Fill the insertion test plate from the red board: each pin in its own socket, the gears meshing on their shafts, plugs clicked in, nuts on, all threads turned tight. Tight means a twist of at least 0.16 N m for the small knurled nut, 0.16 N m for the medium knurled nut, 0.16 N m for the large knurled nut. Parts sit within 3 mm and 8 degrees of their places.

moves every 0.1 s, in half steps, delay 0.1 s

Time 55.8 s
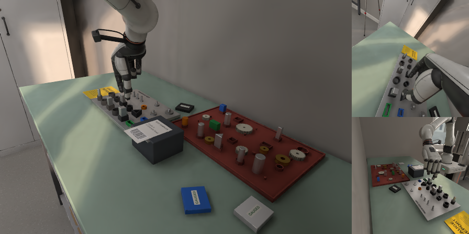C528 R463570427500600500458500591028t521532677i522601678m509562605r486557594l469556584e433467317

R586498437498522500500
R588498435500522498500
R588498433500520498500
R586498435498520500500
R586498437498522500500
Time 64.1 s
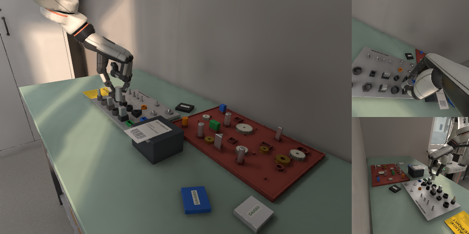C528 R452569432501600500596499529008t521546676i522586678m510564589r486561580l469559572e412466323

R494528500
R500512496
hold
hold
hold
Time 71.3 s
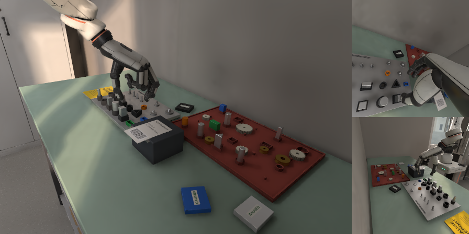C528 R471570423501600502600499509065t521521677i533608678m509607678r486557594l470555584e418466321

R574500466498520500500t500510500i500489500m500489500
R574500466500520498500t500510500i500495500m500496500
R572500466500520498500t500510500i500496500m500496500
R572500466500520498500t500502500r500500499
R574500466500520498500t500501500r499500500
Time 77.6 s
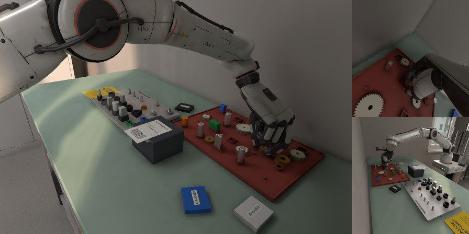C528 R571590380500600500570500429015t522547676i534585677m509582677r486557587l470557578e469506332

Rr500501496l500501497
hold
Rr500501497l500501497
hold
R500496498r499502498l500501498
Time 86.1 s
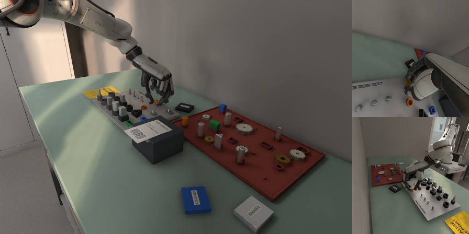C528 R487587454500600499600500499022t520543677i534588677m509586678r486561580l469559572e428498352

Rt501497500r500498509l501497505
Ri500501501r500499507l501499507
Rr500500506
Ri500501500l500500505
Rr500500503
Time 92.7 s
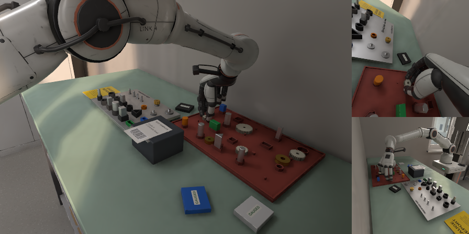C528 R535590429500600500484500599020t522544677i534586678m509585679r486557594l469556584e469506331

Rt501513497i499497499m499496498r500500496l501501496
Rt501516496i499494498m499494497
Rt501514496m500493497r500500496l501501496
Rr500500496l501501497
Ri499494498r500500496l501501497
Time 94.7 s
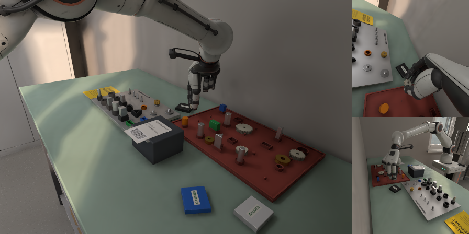C528 R521581438499600500503500600017t521547677i533586678m509585678r486561579l469559572e458492331

R423490544500528498500
R430492538502526498500
R434492536502524498500
R440494532500522498500
R442494533500520498500
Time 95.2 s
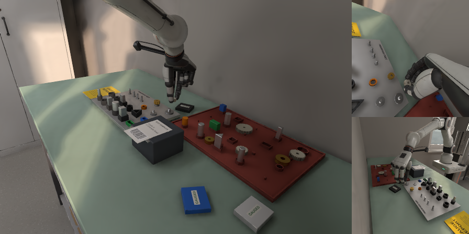C528 R501580450500600501530500595017t522546677i534585678m509584678r486561579l469559572e444484334

R442494531500520500500
R444494531500520500500
R444492531500522498500
R440494532500522498500
R434494536500524500500
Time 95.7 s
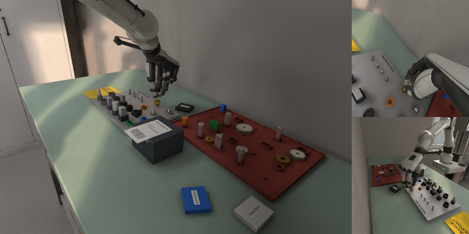C528 R486579459500600501548500588017t522547677i534585678m509584678r486561579l469559572e435483338

R428494538500526500500
R425494542500528498500
R423494542500528498500
R436496534498528500500
R450498525498524500500
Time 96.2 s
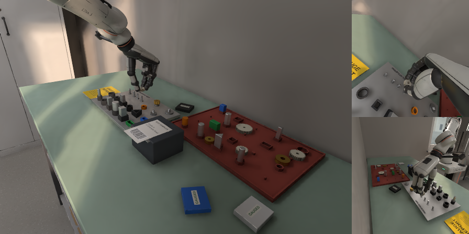C528 R465578472500600501570499571017t522546677i534585678m509584678r486561579l469559572e423489347

R463506518500514500500
R471512512
R486510505
Rt500511497i499495498m500494497
Rt500509498m500495498
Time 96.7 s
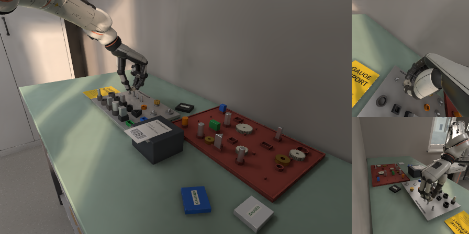C528 R458580476500600501577499564017t522547677i534585678m509584678r486561579l469559572e420494351

Ri499496499
hold
hold
R500496496
hold
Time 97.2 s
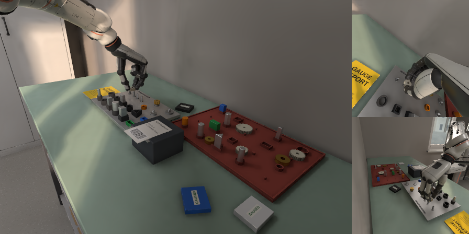C528 R458580476500600501577499564018t521546677i533585678m509584678r486561579l469559572e420494351

hold
hold
R500498498500492500500
R502498498500484500500
R502498498500480500500
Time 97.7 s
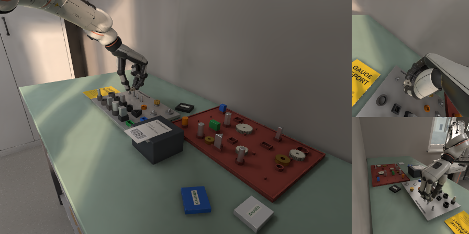C528 R458580476500600500574500567018t521546677i533585678m509584678r486561579l469559572e420493350

R502498498500480500500t501512497i499495499
R502498498502484502500t501513496i499494498m499494497
R502498498502486502500t501514496
R502498498502486500500
R502498498500488500500
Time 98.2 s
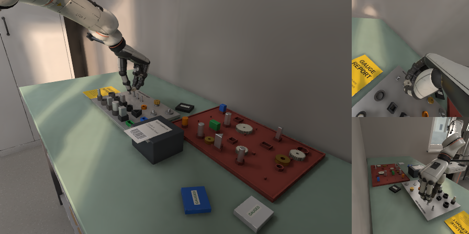C528 R458580476500600500562500579017t521546677i533585678m508584678r486561579l469559572e422491349

R502498498500490500500
R500498498500492502500t502511497i499495498m500495498
R502502498t501510498
R504504498502500500500t501509498i500496499m500496499
R504506498
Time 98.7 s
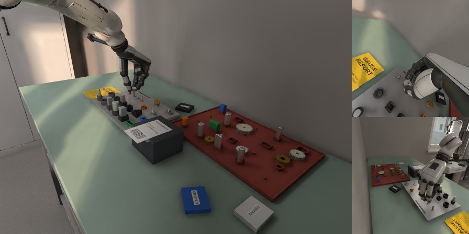C528 R459581477500600500556500583017t521546677i534585677m508584678r486561579l469559572e424491349

R502506498
R502512498m500495498
R498518498
R498520496
R500516496
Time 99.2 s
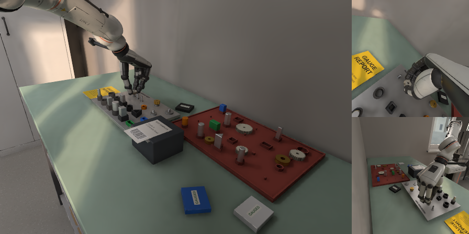C528 R459585477500600500556500583017t521546677i534585678m509584678r486561579l469559572e424492349

R500510498
R500504498
hold
hold
Rt501505499i499498499m500498499
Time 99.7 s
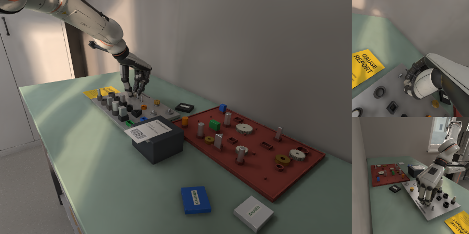C528 R459587477500600501556500583017t521546677i534585678m509584678r486561579l469559572e424493350

Rt499500500i500499500m500499500
Rt500499500i500501500m500501500
Rt500499500i500502500m500502500
Rt500498500i500503500m500503500
Rt500497500i500503500m500503500
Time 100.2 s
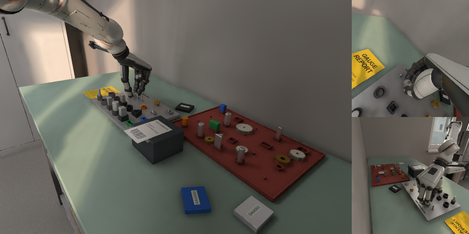C528 R459587477500600500556500583022t521544677i534588678m509587678r486561579l469559572e424493350

Rt500493500i500508500m500509500r500498505l501498504
Rt501490499i500511500m500512499
Rt501493499i500508500r500496506l501498508
Rm500504500r500498507
Rr500499506l500500504
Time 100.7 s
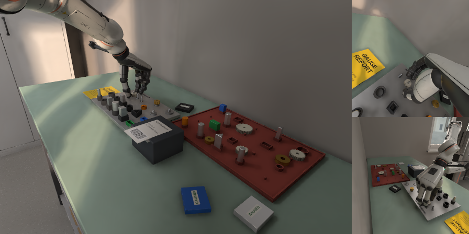C528 R459587477500600501556500583044t521534676i534599678m509599677r486557586l469556579e424493350

Rr500501505l500500502
Rr500500503l500500502
Rr500500503
Rl501500502
Rl501499501
R502490494l501499501
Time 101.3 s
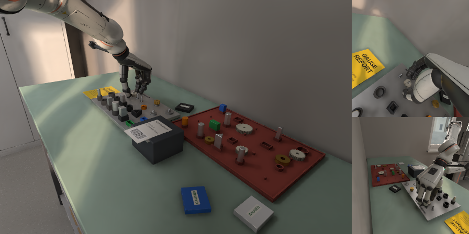C528 R459587477500600501556500583044t521533676i534599678m509599678r486557594l470556584e424493350

R509476488
R519470481500504500500
R528478474500512500500
R538486464500518500500
R551490453500522500500
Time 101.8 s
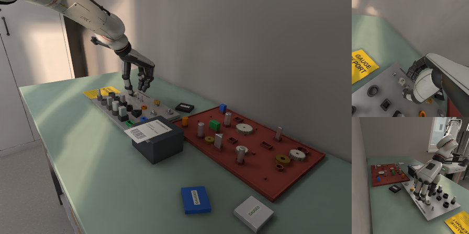C528 R464583473500600501561499579044t522533676i534599678m509599678r486557594l470555584e425490347

R564490442500526500500
R572492434498530500500
R578492429498532500500
R581492427498534500500
R581490427498534498500
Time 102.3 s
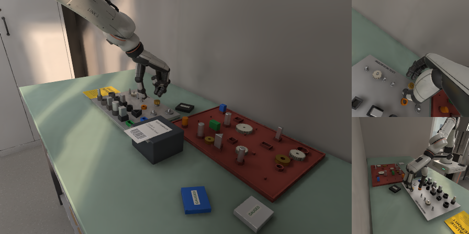C528 R485581454499600502582500558044t522533676i534599678m509599678r486557594l470555584e429481338

R583490425498534498500
R583490427498532500500
R585492425496534500500
R583492425496534498500
R581492425498532498500
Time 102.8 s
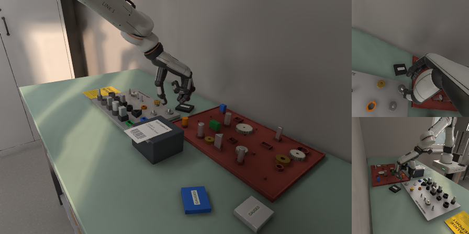C528 R507579434500600501596500529044t522533676i534599678m509599678r486557594l470555584e435478332

R583492425498534500500
R583492425498534500500
R580492429498532498500
R581492427498532498500
R583492425498534500500
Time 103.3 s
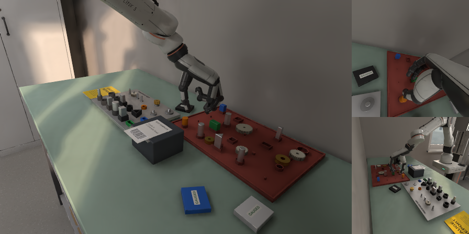C528 R529577414500600501600500499044t522533676i534599678m509599678r486557594l470555584e442478328

R583492427498534500500
R583492427498534498500
R581492427498532498500
R581492427498532500500
R583490427498532500500
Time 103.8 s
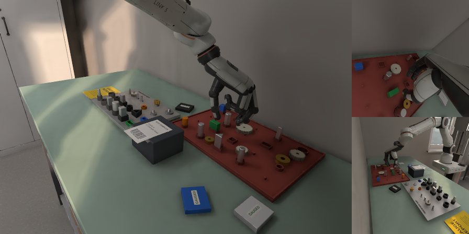C528 R551575395500600501595501468044t522533676i534599678m509599678r486557594l470555584e452482326

R581492427498532498500
R581492427498534498500
R576494432498532500500
R570494438498528500500
R559496445498526498500
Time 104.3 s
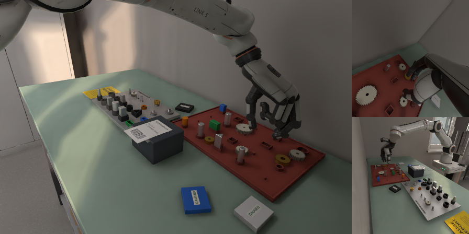C528 R572574376499600500581501441044t522533676i534599678m509599678r486557594l470555584e465493325

R543496458500522498500
R530502472500516498500
R523510477
R517514485
R506506492
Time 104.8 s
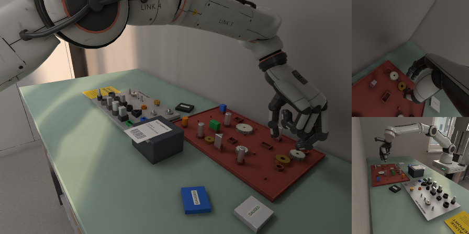C528 R581575368500600500573500432044t522533676i534599678m509599678r486557594l470555584e471501325

hold
R498496498
hold
R498506498
R494520500
R492536500
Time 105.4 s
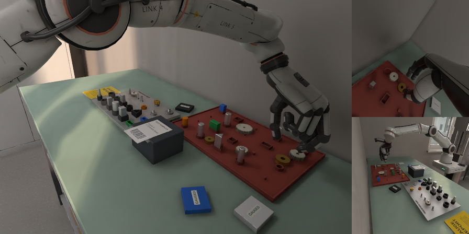C528 R581577368500600500573500432044t522533676i534599678m509599678r486557594l470555584e471501325

R492546498
R496544498
R498538498
R498528498
R498520498
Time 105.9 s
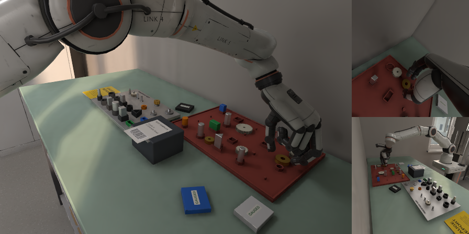C528 R580588368500600500573500432044t522533676i534599678m509599678r486557594l470555584e472503326

R498508498
R498502498
hold
hold
Rt500504500i500496500m500495500
hold
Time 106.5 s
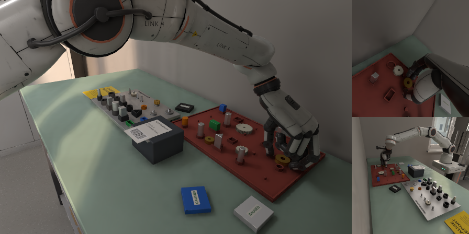C528 R580590368500600500573500432044t522534676i534599678m509599678r486557594l470555584e472503326

R498498500t500504500i500495500m500495500
Rt500504500i500495500m500495500
R500498498i500499500m500495500
Rt500503500i499501500m500495500
Rt500501500i499499500m500499500
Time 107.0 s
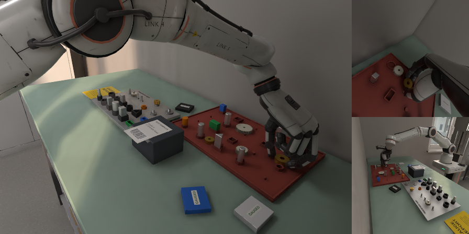C528 R580590368500600500573500432032t522538677i534593678m509591678r486557594l470555584e472503326

Rt500506499i499496500m500498499r500501497l500500498
Rt500507498i500495499r500500496l501500496
Rt500505499i500497499r500500496
Rt500505499m500498499r500500496l501501496
Rt500507498m500497498r500500496l501501496
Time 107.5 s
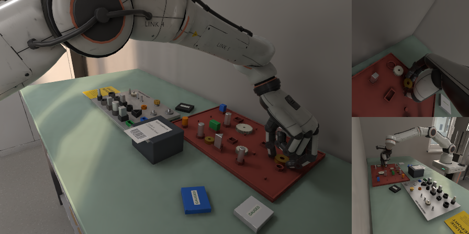C528 R580590368500600500573500432031t522539676i534592678m509591678r486557589l470556580e472503326

Ri499496499r500500496
Rt501509498i499495499m500496498r499501496l500501497
Rm500496499r499501496l500501497
Rr499501496l500501497
Rr500501497l500501497
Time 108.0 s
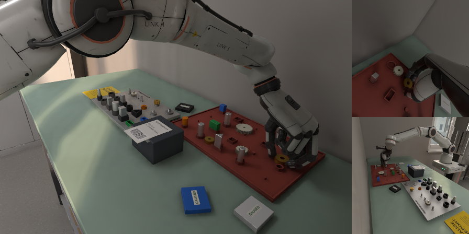C528 R580590368500600500573500432030t522540676i533592678m509590678r486558583l470558574e472503326

Rr500502498
Rt501509498m500495499r500502498l500501499
hold
Rt501510498r499502499
R498498500i500495499
hold
Rm500495498r500501499
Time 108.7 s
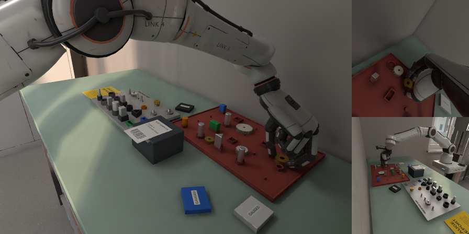C528 R580590368500600500573500432029t522540676i534592678m509590678r485561580l469559572e472503326

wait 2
R498480500
R494460502
R483442511t500511498i499494499
R471442522
R460456532498492502500t500512497i499494498
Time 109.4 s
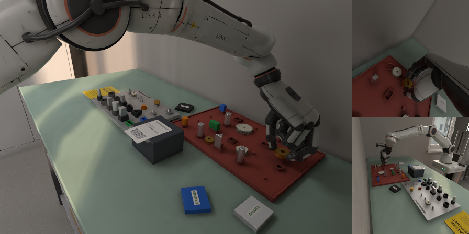C528 R579583369501600501573500432029t522540676i534591678m509590678r486561580l469559572e470500326

R454474535498482502500t501512497
R447486541500476500500
R437490550500470500500
R426494560500468500500
R420496565502470500500
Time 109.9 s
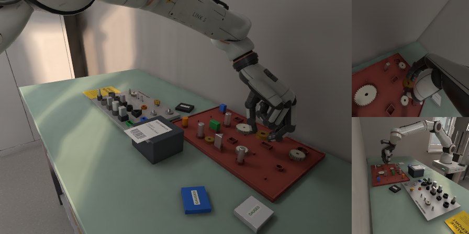C528 R564576382500600499586499448029t522540676i534591678m509590678r486561579l469559572e458487327

R416496567502470502500
R416496569500470502500
R418496567500470500500
R416496567502470500500
R416496567502470502500
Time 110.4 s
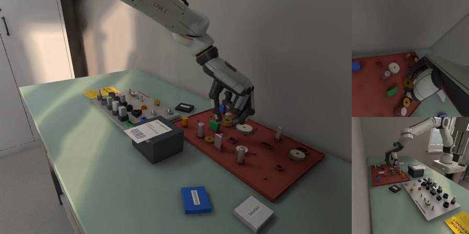C528 R544576399501600499596499472029t522540676i534591678m509590678r486561579l469559572e449481328

R416496567502470502500
R416498569502470502500
R416496567502470502500
R416496567502468502500
R422496563502470502500
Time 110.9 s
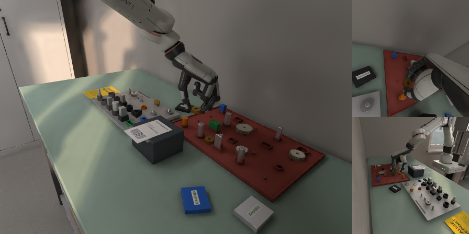C528 R519576421500600499600500503029t522540676i534591678m509590678r486561579l469559572e437477331

R433496556502470502500
R443500545502470500500
R452504537502478500500
R458512534502488502500
R471520524502494502500
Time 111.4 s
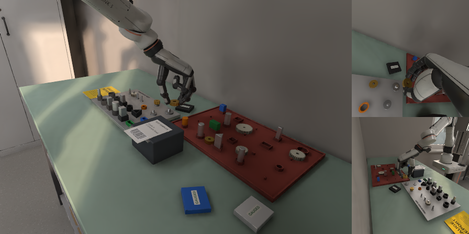C528 R503577434501600499596500527029t522540676i534591678m509590678r486561579l469559572e433477332

R481526513
R492514504
hold
hold
hold
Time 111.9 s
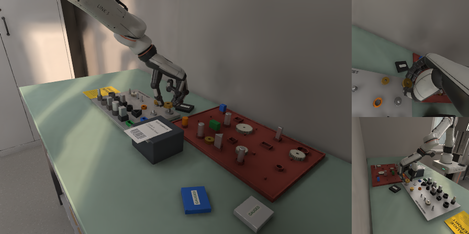C528 R499581438500600499596500529029t522540676i534591678m509590678r486561579l469559572e432479335

hold
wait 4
R502502494
R504506492
R506508494502500502500
R506506496
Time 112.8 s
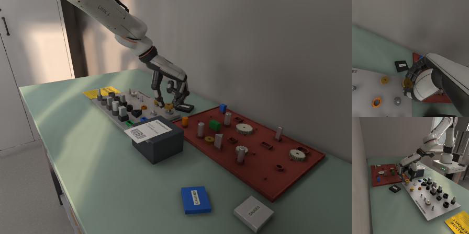C528 R499583437500600500596500529029t522540676i534591678m509590678r486561579l469559572e432479335

R504506494
R502506496
R500506496
R498504498
hold
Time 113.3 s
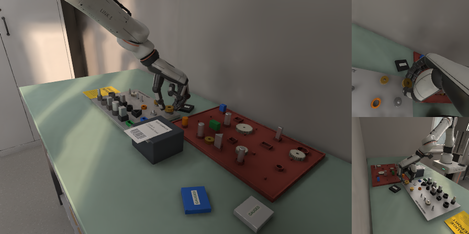C528 R500585437499600500596501529029t522540676i534591678m509589678r486561579l469559572e433480335

R500500498
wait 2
R500500496500518500500
R500500496500538500500
R500502496498552498500
R498502496498560498500
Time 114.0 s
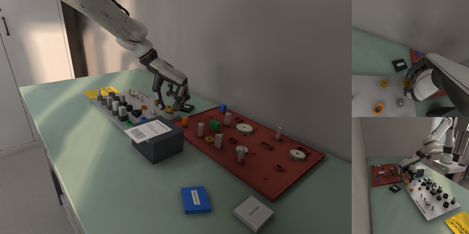C528 R500585437499600501599501511029t522540676i534591678m509589678r486561579l469559572e433482338

R498502496498562500500
R500502496498558500500
R500502496498556500500
R500502496498552500500
R500502496498544500500
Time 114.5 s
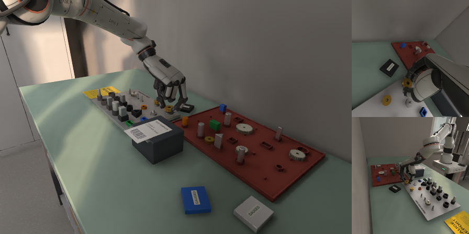C528 R500585437500600501588501453029t522540676i534591678m509589678r486561579l469559572e434501352

R500502496498536500500
R500502494498520500500
hold
R500502494500502502500
hold
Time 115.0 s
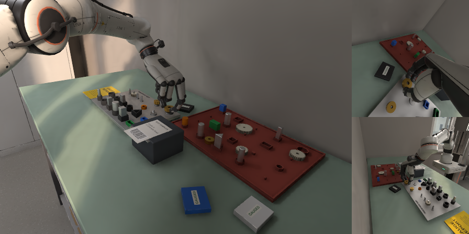C528 R500585437499600501579501439029t522539676i534591678m509589678r486561579l469559572e436510356

hold
R500502496t501509498i499496499m500497499
Rt500503500i500499500m500499500
Rt500499500i500501500m500501500
Rt500499500
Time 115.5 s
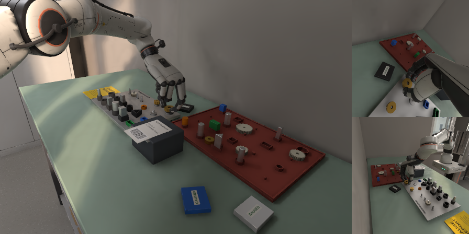C528 R500585437499600501579501439031t522538677i534591678m509590678r486561579l469559572e436511356

Rt500499500i500502500m500502500
Rt500498500i500503500m500503500
Rt500495500i500506500m500508500r500499502l500499502
Rr500500505
Rt500499500i500504500m500505500r500497508l501498507
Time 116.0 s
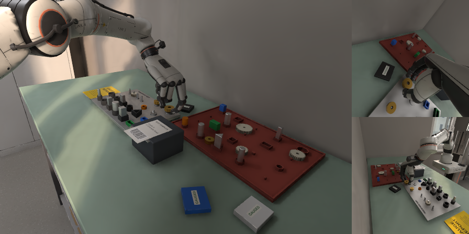C528 R500586437499600501579501439041t521533677i534596678m509596678r486561581l469558573e436511356

Rr500499504l501499505
Rr500496506l502497505
Rr500497505l501498504
Rl501499504
Rr500500503
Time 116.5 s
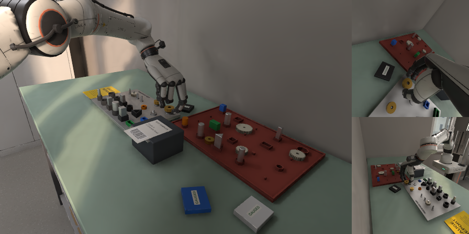C528 R500586437499600501579501439044t521533677i534599678m509599678r486556591l470555582e436511356

Rr500501502l500500502
R500494496t500504500i500498500m500498500l500500502
R500480496i500496500m500496500r500501501
R502462494t500502499i500501500m499500500
R511448481t500505499i499499500m500498500r500500499l500501499
R522446465500498500500t500509498i499496499m500496499r500500496l501500496
